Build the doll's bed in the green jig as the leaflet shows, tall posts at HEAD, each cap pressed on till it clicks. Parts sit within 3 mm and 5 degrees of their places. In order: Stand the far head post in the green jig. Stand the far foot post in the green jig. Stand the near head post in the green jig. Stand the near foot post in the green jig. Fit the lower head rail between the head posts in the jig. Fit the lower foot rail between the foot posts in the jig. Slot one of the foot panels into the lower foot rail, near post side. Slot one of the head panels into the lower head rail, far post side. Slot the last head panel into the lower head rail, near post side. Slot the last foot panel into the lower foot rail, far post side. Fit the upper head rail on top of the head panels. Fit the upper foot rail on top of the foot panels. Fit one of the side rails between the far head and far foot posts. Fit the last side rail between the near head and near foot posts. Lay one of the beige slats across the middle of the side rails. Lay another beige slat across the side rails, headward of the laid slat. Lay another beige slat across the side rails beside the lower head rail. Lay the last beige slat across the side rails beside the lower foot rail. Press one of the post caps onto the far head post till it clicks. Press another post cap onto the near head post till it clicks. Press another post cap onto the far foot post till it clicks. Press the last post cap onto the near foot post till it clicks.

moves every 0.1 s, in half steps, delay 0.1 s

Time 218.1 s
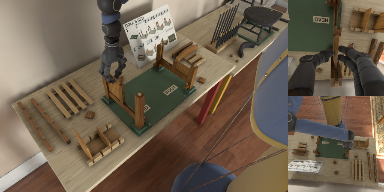C550 R465673426494600494428492431013t500481677i515516678m485516678e538537501

Rm500501500
R502494498i500501500
R502474498
R499454494t500498500i500503500m500502500
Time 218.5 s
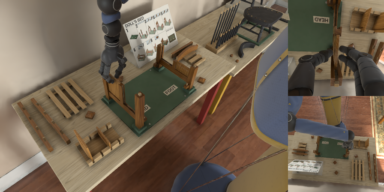C550 R466672426494600494428492431017t500480677i515519678m485519678e538537501

R493448479500502500500i500502500
R488456457500504500500
R479476432e458494459
R470498411500502500500e444504443
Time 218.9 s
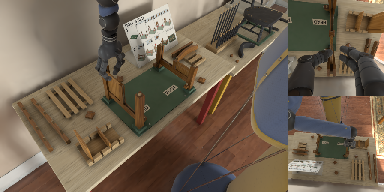C550 R464663420493600494427491432020t500478677i515521678m485521678e537532499

R464514398500502500500
R464522398500502500500
R465522400500502502500e444532427
R465524402e443528421
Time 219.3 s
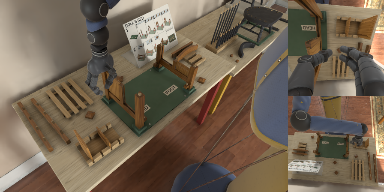C550 R456666399494600494426491434020t500478677i515521678m485521678e524535485

R463520402e447526418
R461520400e453530419
R457516401498502502500e454528413
R455518403e456528411
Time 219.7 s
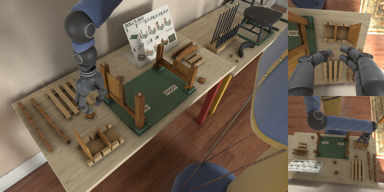C550 R449671380493600494426491434020t500478677i515521678m485521678e512541466

R455522407e460530408
R458532413e466538410
R467540432500502502500e476540425
R480546454
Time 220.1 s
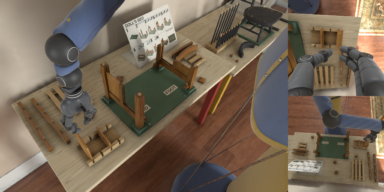C550 R438678358493600494425491435020t500478677i515521678m485521678e503547446

R491540477
R497530490
R500518498
R502508500
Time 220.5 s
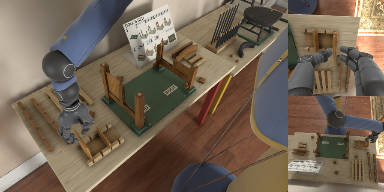C550 R436686354493600494424491435020t500478677i515521678m485521678e501554438

hold
hold
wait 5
R502500500
hold
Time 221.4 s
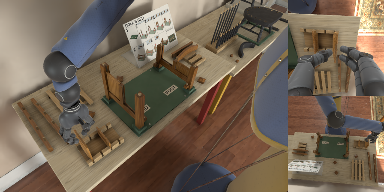C550 R436687354492600494425490435020t500478677i515521678m485521678e501555438

hold
hold
R501516496
R501532494
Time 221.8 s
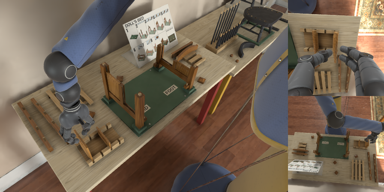C550 R436687354492600494425490435020t500478677i515521678m485521678e501555438

R501536494500500498500
R499526496
R501514496e496508486
hold
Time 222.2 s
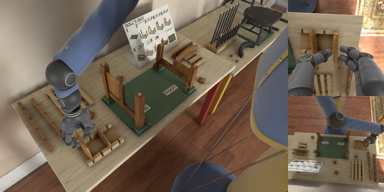C550 R436695353494600494424491435020t500478677i515521678m485521678e502560436

hold
R502498500t500504500i500496500m500495500
Rt500505500i500495500m500494500
Rt500505500m500494500
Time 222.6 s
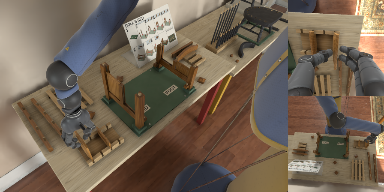C550 R436695353493600494424491435017t500480677i515519678m485519678e501560435

Rt500505500i500495500m500494500
Rt500505500i500495500m500494500
Rt500505500i500495500m500494500
Rt500500499i500495500m500499499
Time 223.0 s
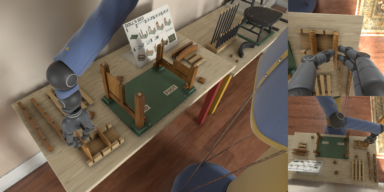C550 R436695353493600494424491435005t500485677i515513678m485513679e501560435

Rt500505498i500497499m500495498
Rt500514494i500491496m500489495
Rt500523489i500486493m500483492
R502494498t500523488i500484492m500482491
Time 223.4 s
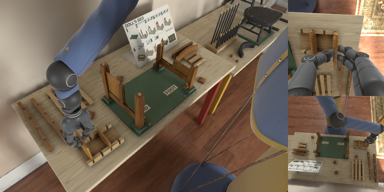C550 R436695353493600494424491435003t500486677i515512678m485512678e501560435

R502482498i500484492m500481491
R502466498t500522489m500481492
R502458498
R502456500
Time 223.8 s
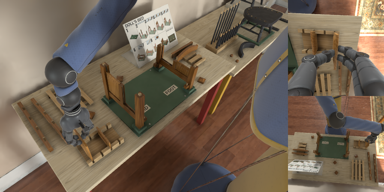C550 R436692353493600494424491435002t500487676i515511678m485511678e501558436

R504454501
R511448507
R525438523e507458537
R541428539e514448557
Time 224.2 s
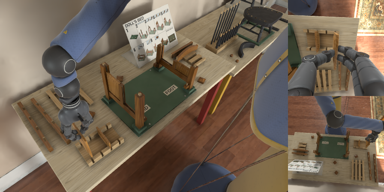C550 R437682354493600494424491435002t500487676i515511678m485511678e502552440

R553424548500498500500
R557426553
R557428553
R559430553e531454570
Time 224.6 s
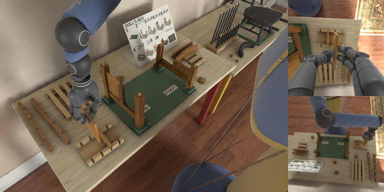C550 R448665366492599494425490435002t500487676i515511678m485511678e506541456

R559430551502498498500e535450566
R561432550e539456565
R561432550e543454567
R561430552500498498500e547452564
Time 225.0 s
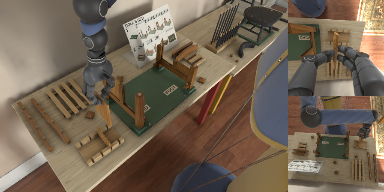C550 R461651378492600494426490434002t500487676i515511678m485511678e514530471

R561430550e551452566
R561432550
R561436548
R556440545499498496500e553458553
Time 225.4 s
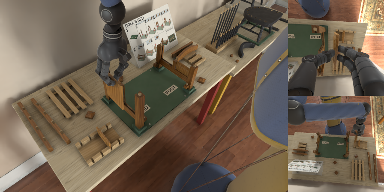C550 R474636390492599494426490433002t500487676i515511678m485511678e525519486

R548448540e550434540
R541458533e542434527
R533470524e533462522
R527480519
